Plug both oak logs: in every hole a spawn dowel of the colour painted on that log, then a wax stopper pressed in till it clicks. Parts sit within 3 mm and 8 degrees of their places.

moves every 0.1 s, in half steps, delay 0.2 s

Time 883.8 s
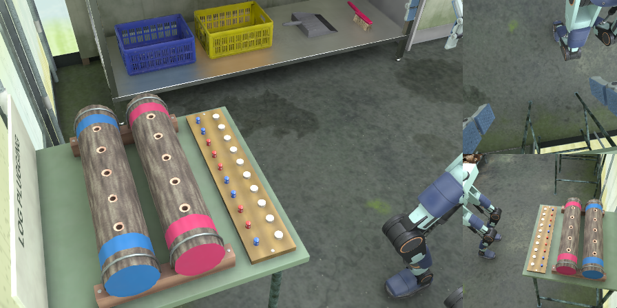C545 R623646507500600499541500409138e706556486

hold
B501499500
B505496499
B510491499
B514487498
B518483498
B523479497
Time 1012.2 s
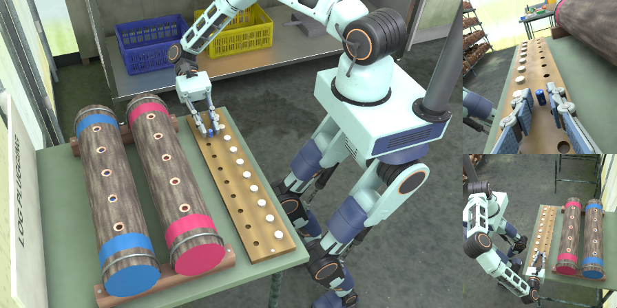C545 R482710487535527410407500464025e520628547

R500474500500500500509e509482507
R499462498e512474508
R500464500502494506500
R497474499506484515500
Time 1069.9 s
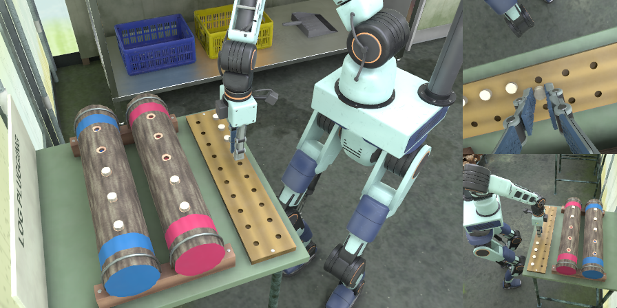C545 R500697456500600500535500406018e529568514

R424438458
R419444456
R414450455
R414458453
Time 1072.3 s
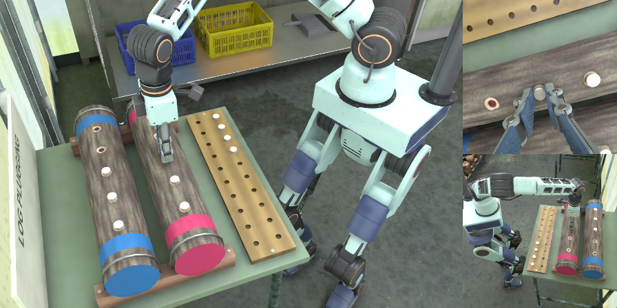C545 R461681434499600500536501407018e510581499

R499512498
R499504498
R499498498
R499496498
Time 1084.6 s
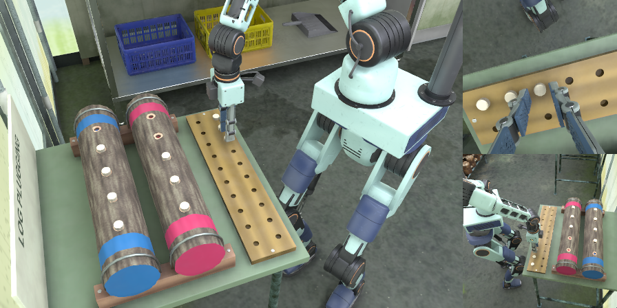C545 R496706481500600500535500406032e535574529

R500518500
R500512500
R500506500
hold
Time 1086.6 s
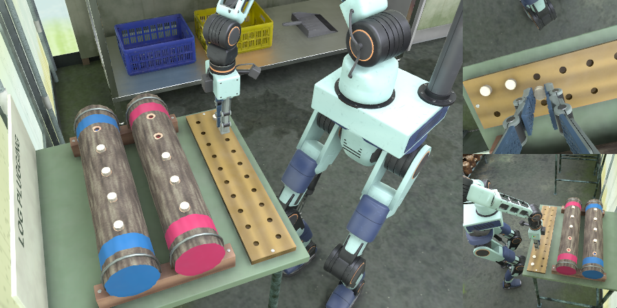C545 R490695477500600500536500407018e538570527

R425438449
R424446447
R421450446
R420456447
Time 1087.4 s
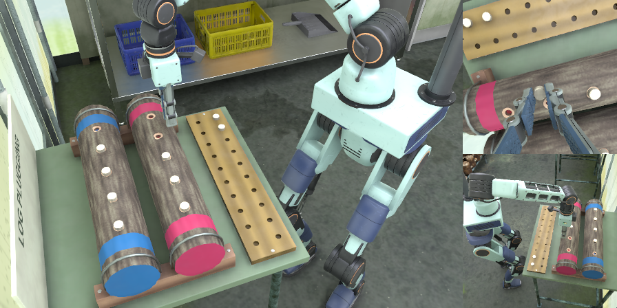C545 R458674455501600500536500407018e519577512

R488520492
R497514499
hold
hold
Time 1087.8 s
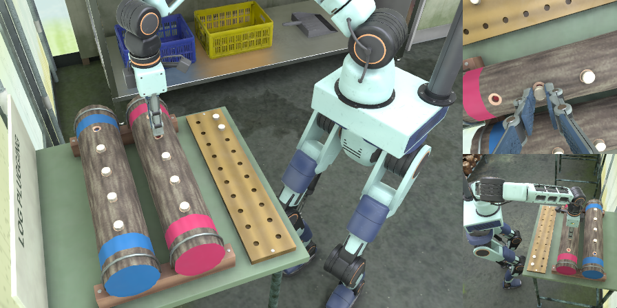C545 R453678452500600500536500407018e515580510

hold
R500504500
R500510500
R500514500
R500516500
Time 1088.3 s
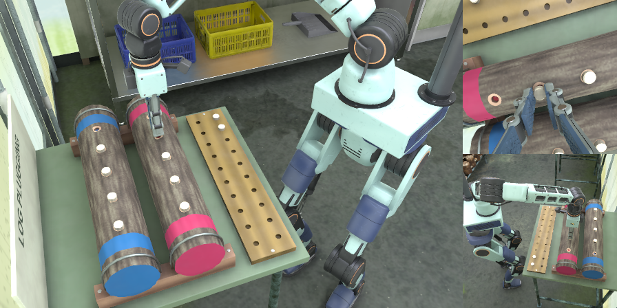C545 R453678453500600500536500407018e514580510

R500520500
R500522500
R500528500
R500534500
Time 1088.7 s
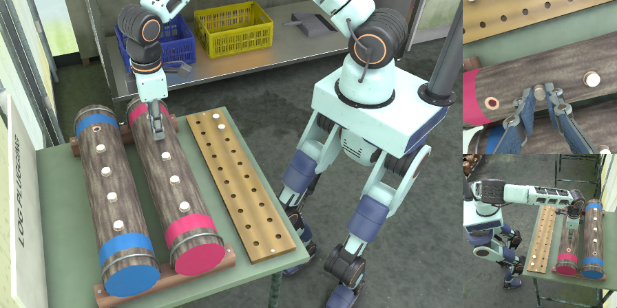C545 R453681453500600500536500407018e514581510

R500534500
hold
R500524500
R500512500
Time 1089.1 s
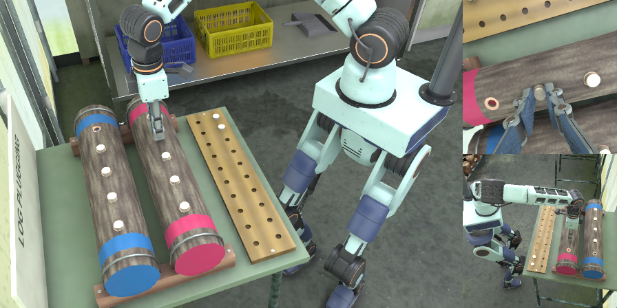C545 R453681453499600500536500407018e514581510

R500504500
R500498500
R500496500
hold
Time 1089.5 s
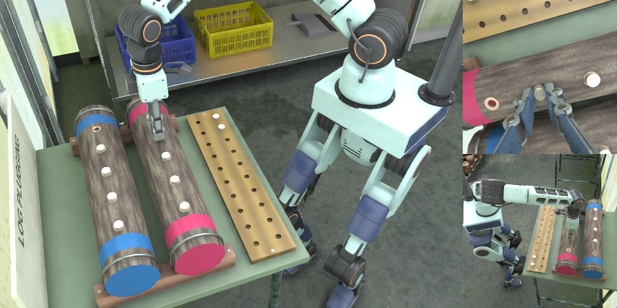C545 R453681453500600500536500407018e514581510

hold
R500496500500500500511
hold
hold
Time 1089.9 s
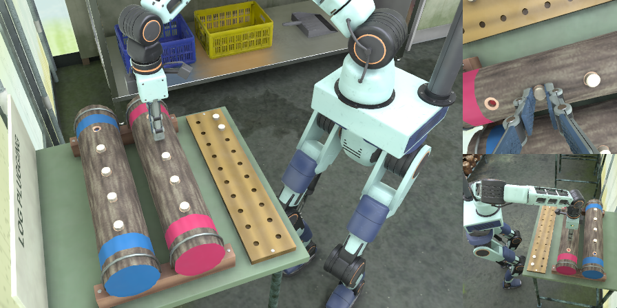C545 R453681453500600500536500407020e514581510

hold
R501494502500500500503
R501482502
R514478514
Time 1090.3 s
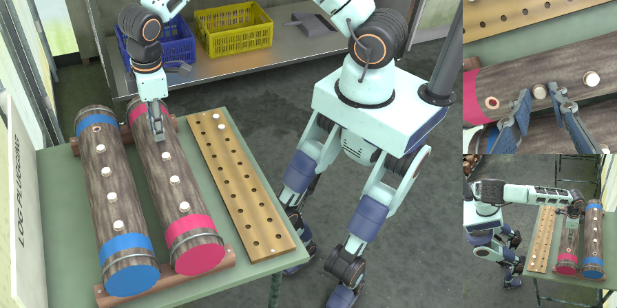C545 R453680453500600500536500407033e514581510

R534482536
R553500556
R562522567
R566540570
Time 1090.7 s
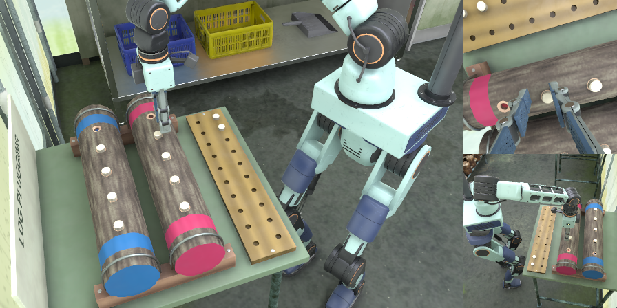C545 R460677460499600500536500407032e522576515

R568548569
R565552568
R562554567
R562556565
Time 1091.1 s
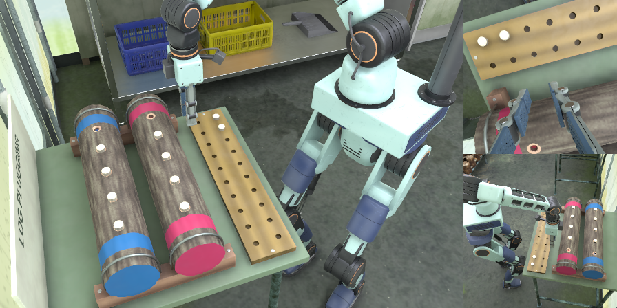C545 R475687475499600500536500407032e533573526

R558558561
R550556553
R542552543
R527540530
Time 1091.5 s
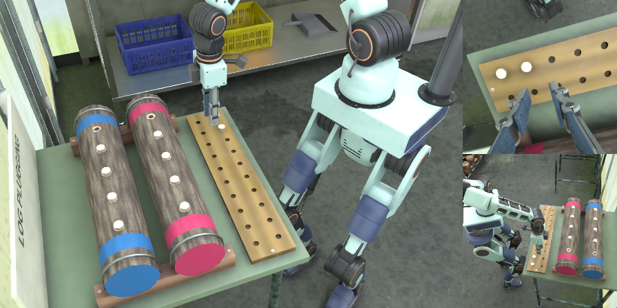C545 R487699488499600499536499407032e540574533

R515530515
R505518507
hold
hold
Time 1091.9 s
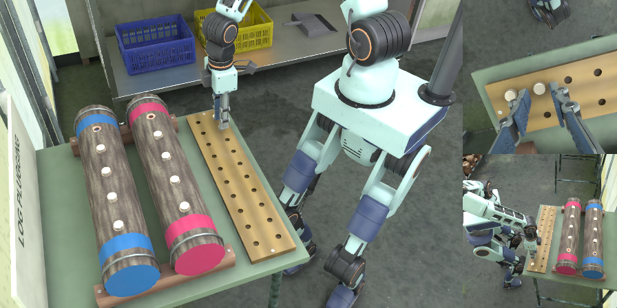C545 R491706492500600499536499407032e540576535

hold
R500510500
R500518500
R500518500
R498512501
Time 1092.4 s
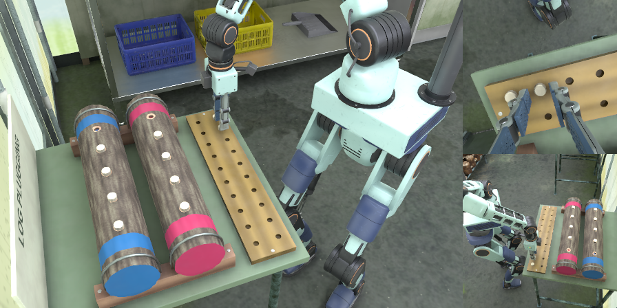C545 R491708492500600500536500407032e539577535

R500506500
hold
hold
R500500500502500499468
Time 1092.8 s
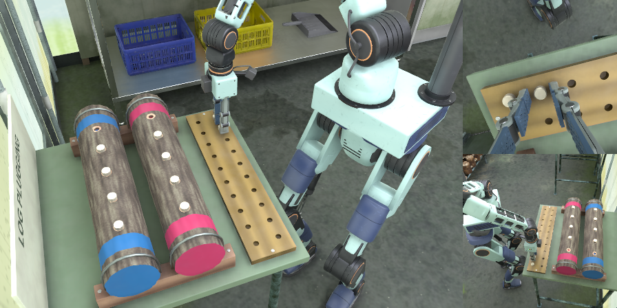C545 R491710492500600499536500407032e538578535

hold
hold
hold
hold
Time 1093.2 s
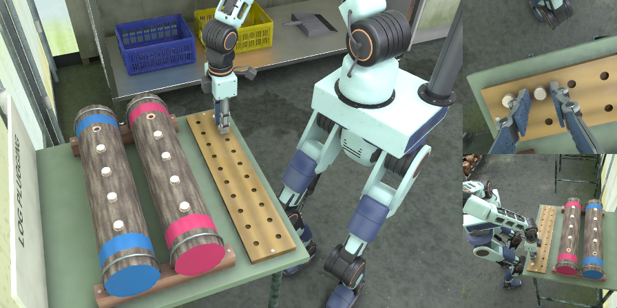C545 R491710492500600500536500407032e537578535

hold
hold
hold
hold
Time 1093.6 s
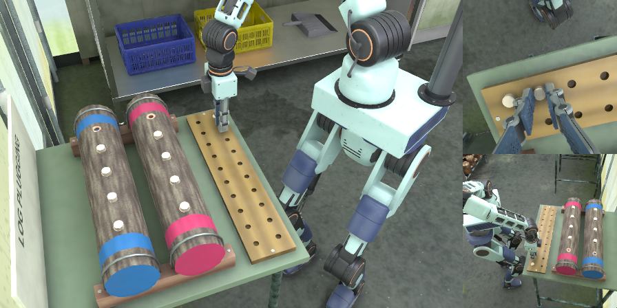C545 R491710492500600500536500407019e537578535

hold
hold
hold
R500486500
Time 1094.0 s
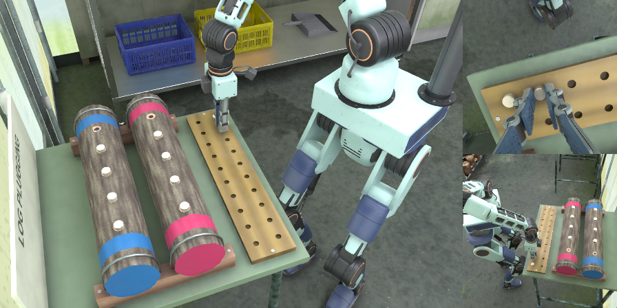C545 R491710492500600500536500407018e537578535

R497468499
R495444498
R487424495
R470414486
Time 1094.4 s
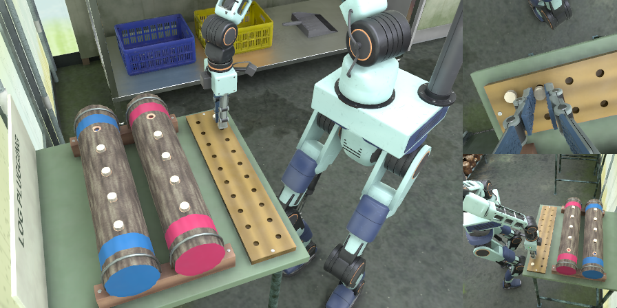C545 R490703492500600500536501407018e541574534

R451414477
R431426470
R418438465
R410450459
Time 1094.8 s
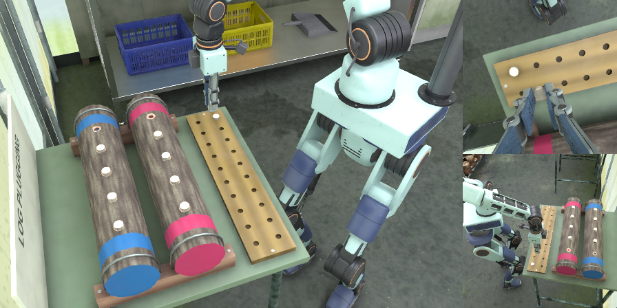C545 R481685488500600500536500407018e543570531

R406460457498500501500
R404468457
R403476458
R402482456
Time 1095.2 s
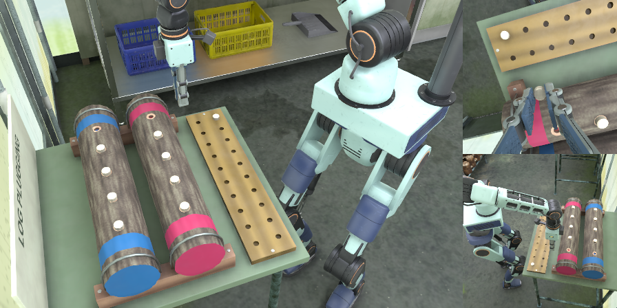C545 R461676479501600500536499407018e529575524

R402486456
R400490457
R400494457
R403498458
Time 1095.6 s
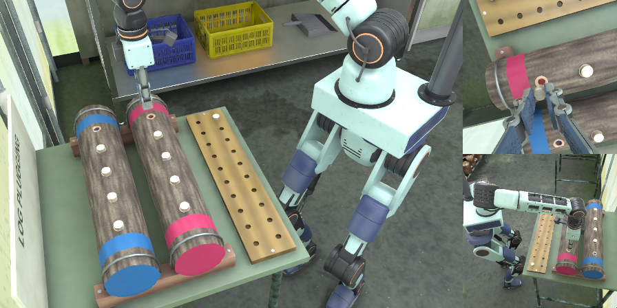C545 R439672469501600500536499407018e513585513

R404504462
R417514467
R435520475
R461522484
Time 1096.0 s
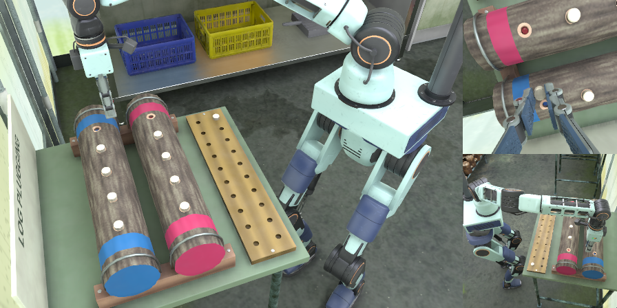C545 R419674461502600500536499407018e499599496

R480520493
R494512500
R498504501
hold
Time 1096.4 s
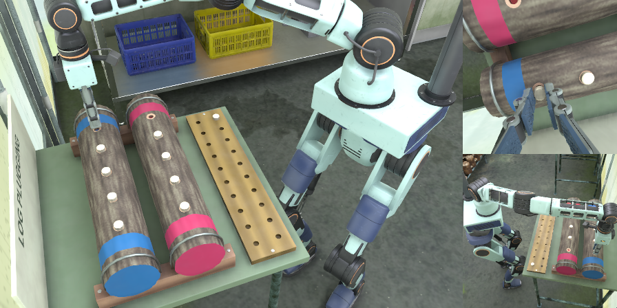C545 R414678458500600500536500407018e496605489

hold
R500504500
R498510501
R498516501
R500518500
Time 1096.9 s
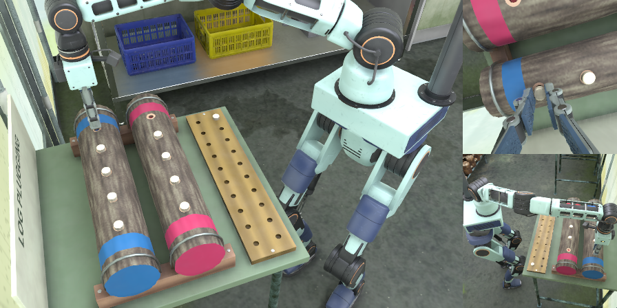C545 R414678458500600500536500407018e496605489

R500520500
R500522500
R500528500
R500532500
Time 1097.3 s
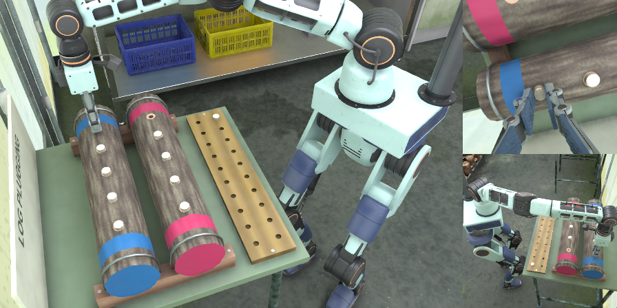C545 R414681459500600500536500407018e496606490

R500534500
hold
R500524500
R500512500
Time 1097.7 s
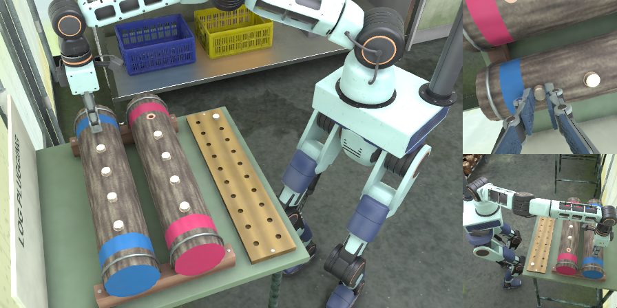C545 R414681459499600500536500407018e496606490

R500504500
R500498500
R500496500
hold
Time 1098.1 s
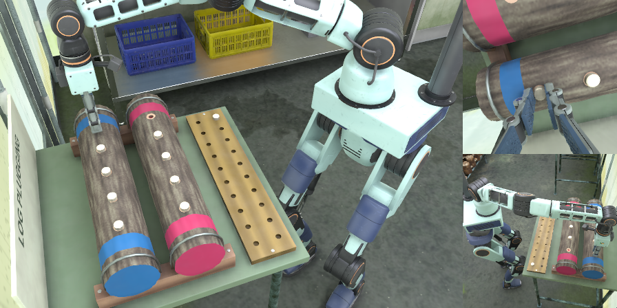C545 R414681458500600500536500407018e496606490

hold
R500496500500500500511
hold
hold
hold
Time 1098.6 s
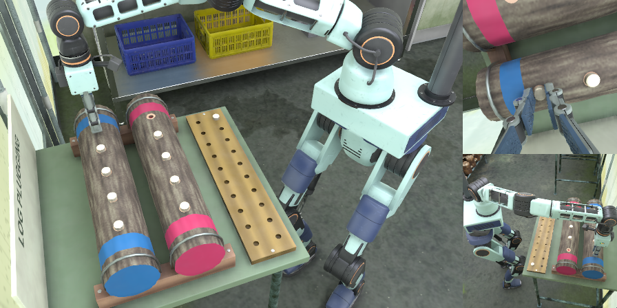C545 R413681459500600500536500407021e496606490

R502496499500500500503
R505482502
R518472512
R542470528
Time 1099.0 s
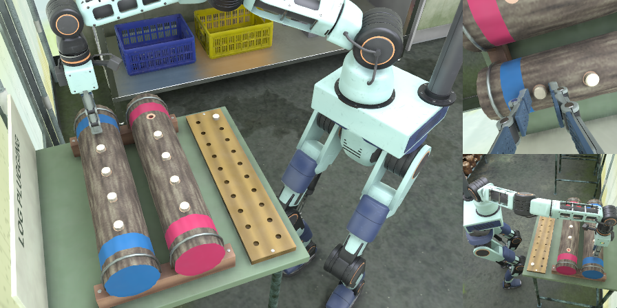C545 R414680458500600500536500407032e496605490

R566476544
R582486553
R589498554
R592506555
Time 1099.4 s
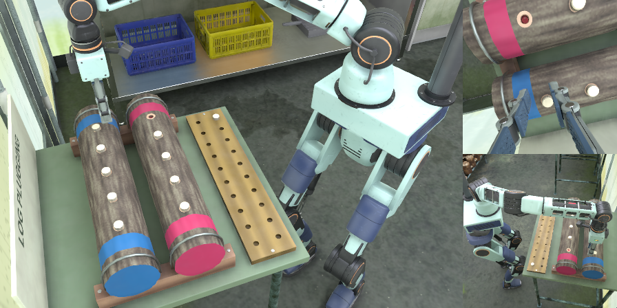C545 R424674466499600500536501407032e505592506

R593510557
R591514558e571456557
R588518557
R589520554
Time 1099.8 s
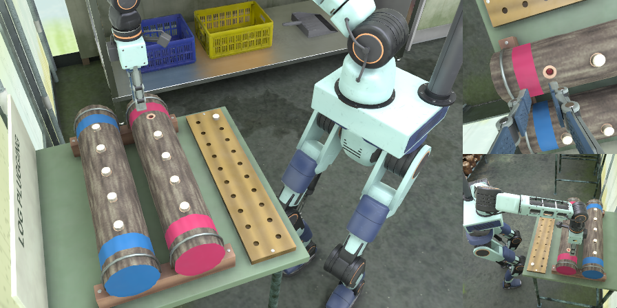C545 R444675478499600500536501407032e521581522

R588524555
R588530555
R585536554
R582544551
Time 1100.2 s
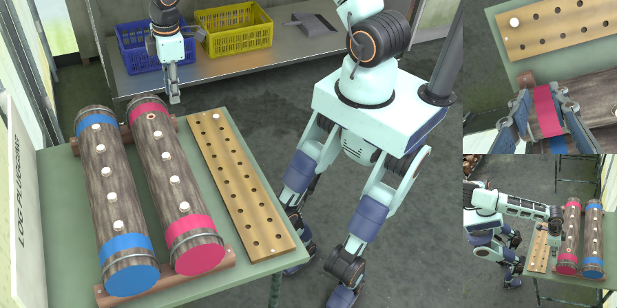C545 R464680490499600500536500407032e537574531

R574556547501500497500
R563568541
R546574528
R528570516
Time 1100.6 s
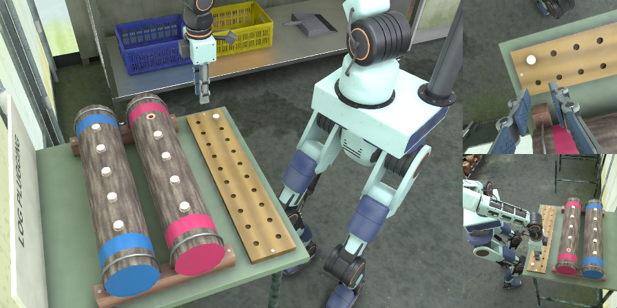C545 R481691501500600500536500407032e547574537

R512554508
R503538503
R501520502
R500508500
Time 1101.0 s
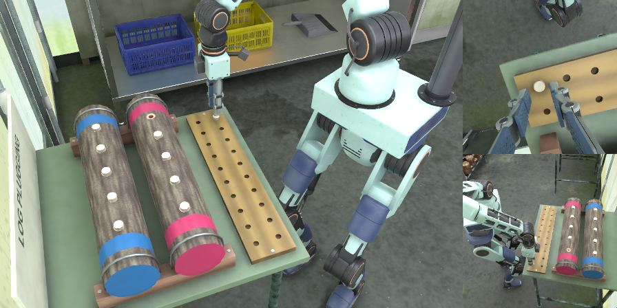C545 R486705504500600500536500407032e544579540

hold
R500500500
hold
hold
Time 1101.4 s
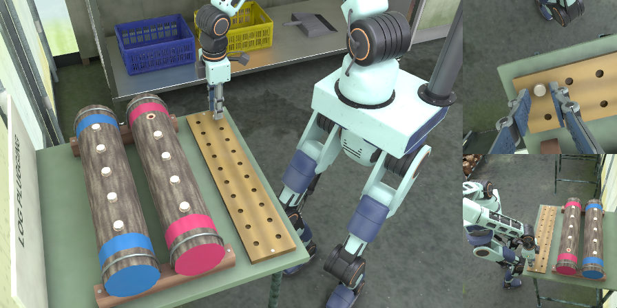C545 R487707504500600500536500407032e543579540

R500508500
R498516501
R498518501
R500512500
R502506499
hold
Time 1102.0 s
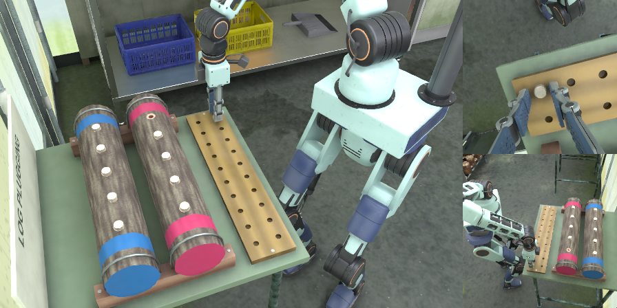C545 R486710504500600500536500407032e541581540

hold
R500500500500500500468
hold
hold
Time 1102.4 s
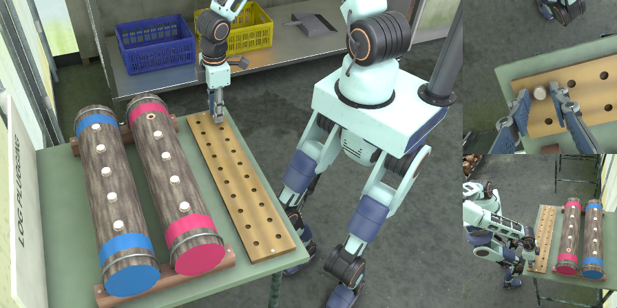C545 R487710504500600500536500407030e541581540

hold
hold
hold
hold
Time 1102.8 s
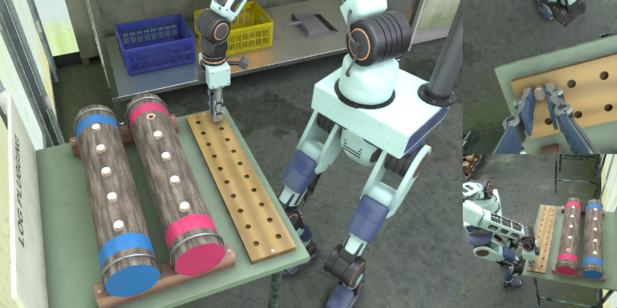C545 R487710504500600500536500407018e541581540

hold
R500486500
R497470497
R487448490
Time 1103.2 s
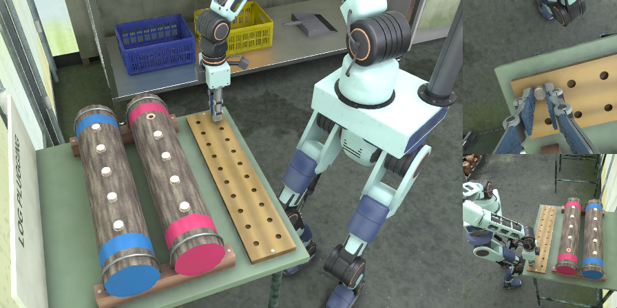C545 R486709504500600500536500407018e542580540

R475430480
R459424465
R444426454
R435432447
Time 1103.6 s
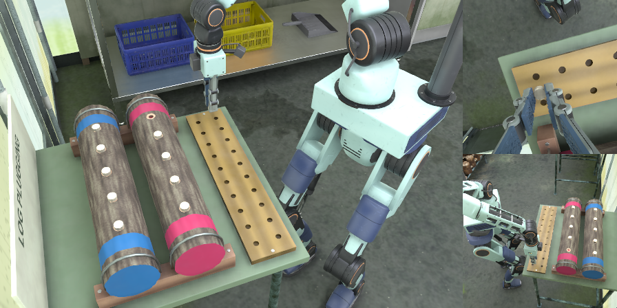C545 R481695500500600500536500407018e544575537

R429438443
R427446439
R425450438
R425456438
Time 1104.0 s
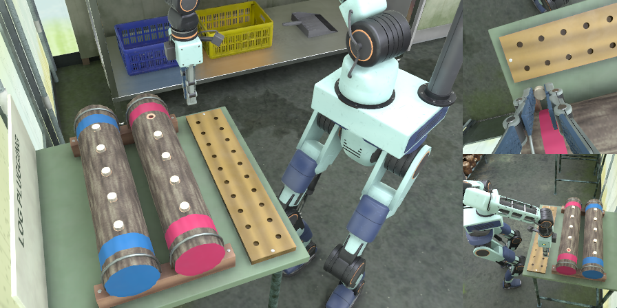C545 R466681487501600500536500407018e534575529

R425466440
R435486447
R448504457
R468516474499500503500
